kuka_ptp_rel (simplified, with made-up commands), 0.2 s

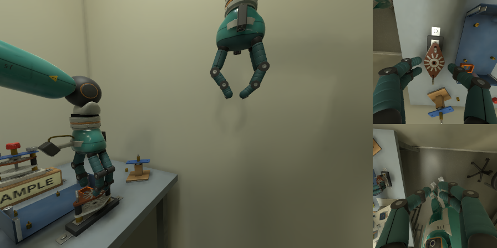R joints 106 70 -68 103 -68 101 3, 422 -208 322, 0 0 -100, -55 -83 0, 14, tips 0 -16 146, 12 15 146, -12 15 147. L joints 99 39 -94 70 -77 73 99, 560 117 90, 1 0 -100, 63 78 0, 51, tips 0 35 145, 12 -34 146, -12 -34 147. Torso joints 482. Base. Camera 196 -27 280, 95 -29 -11, -29 -96 0

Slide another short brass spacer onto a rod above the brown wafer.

R: GRIP(14.2)
L: PTP_REL {A1 2.01, A2 0.87, A3 0.87, A4 0.20, A5 1.20, A6 2.29, A7 -0.26}
L: GRIP(55.4)
